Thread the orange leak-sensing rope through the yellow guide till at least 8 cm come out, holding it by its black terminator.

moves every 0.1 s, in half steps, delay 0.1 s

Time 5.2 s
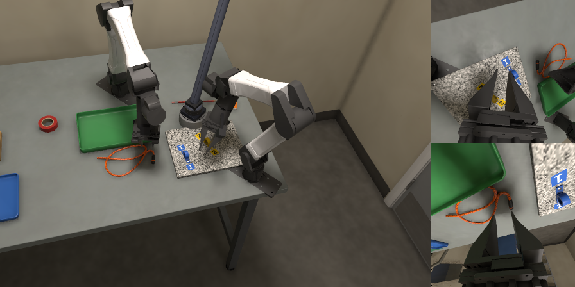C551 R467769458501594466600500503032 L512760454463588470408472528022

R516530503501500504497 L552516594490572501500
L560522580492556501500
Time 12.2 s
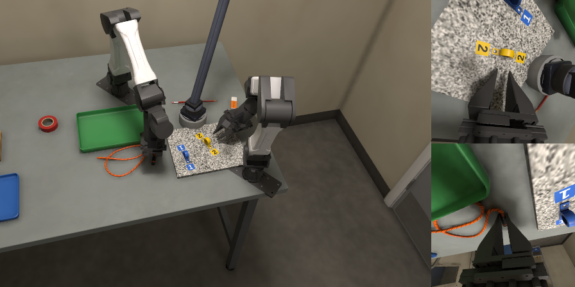C551 R473781456503594466600499506011 L525774483449586500442466574022

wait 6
R502494499500496500500
R511478494497488497500
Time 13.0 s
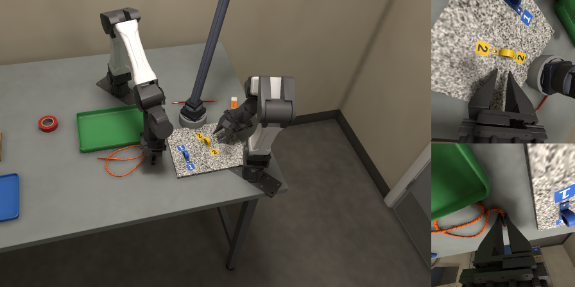C551 R473781456503594466600499506011 L525774483449586500442466574022

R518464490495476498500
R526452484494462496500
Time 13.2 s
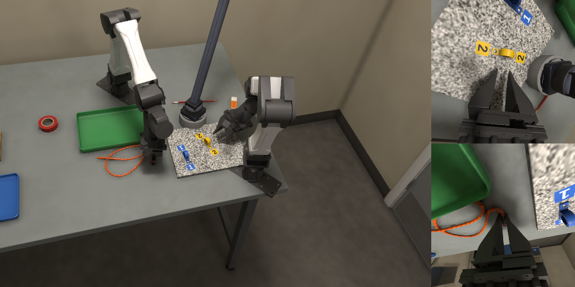C551 R473781456503594466600499507011 L525774483449586500442466574022

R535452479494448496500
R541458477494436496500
